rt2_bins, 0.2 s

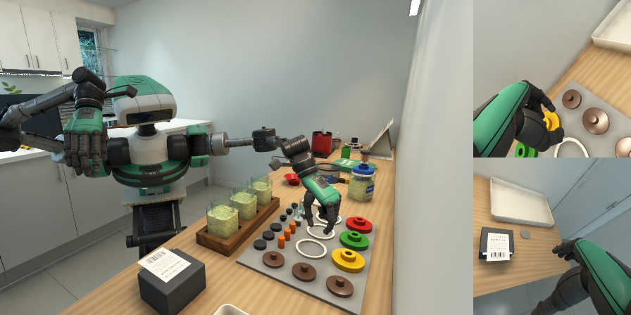R 500 -95 320, 0 0 -100, 100 0 0, 96, tips 15 -12 123, 21 106 124, 4 106 125, -13 107 122, -28 104 102. L 670 436 140, -1 0 -100, -93 -37 1, 17, tips 15 -24 124, 16 -69 125, 6 -43 73, -10 -40 65, -21 -39 59. Base. Camera 1147 64 491, -92 28 -27, 29 96 -1

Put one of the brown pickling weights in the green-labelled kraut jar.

0 128 128 128 128 128 128 0 128 128 128 128 128 128 128 128 128 128 128 128 128 128 128 155 133 105 128 128 141 207 128 127 128 129 128 128 128 128 128 128 128 128 128 128 128 128 128 128
